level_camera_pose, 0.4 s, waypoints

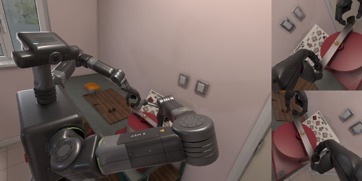R 178 522 680, -1 100 0, 28 1 96, 38, tips 15 20 124, 24 73 126, 6 73 125, -10 40 66, -22 39 60. L 22 521 881, 0 100 1, -97 0 -25, 38, tips 15 -20 125, 24 -73 125, 7 -74 126, -10 -40 65, -22 -39 59. Base. Camera 812, 4 43 90, 100 -8 0
R544631420499600500528501596038t500500500i500500500m500500500r500500500l500500500 L506630470500600501403500475038t500500500i500500500m500500500r500500500l500500500 B500500500

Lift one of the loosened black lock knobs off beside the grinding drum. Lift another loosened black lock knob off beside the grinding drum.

R544631420500600500577500564038 L506630470500600500406500533038t500500499r500500501
